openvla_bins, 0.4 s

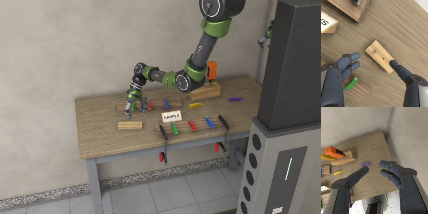R 578 -327 1775, -7 47 88, 100 1 8, 25, tips 0 -22 145, 12 20 146, -12 21 146. L -130 33 1738, 4 83 55, -74 40 -55, 67, tips 0 44 146, 12 -40 146, -12 -41 147. Base. Camera 1038, -1 -85 -53

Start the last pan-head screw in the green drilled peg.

128 128 128 128 128 128 50 128 128 128 128 128 128 128 128 128 128 139 135 129 126 127 65 128 117 128 128 139 128 128 139 128 128 128 128
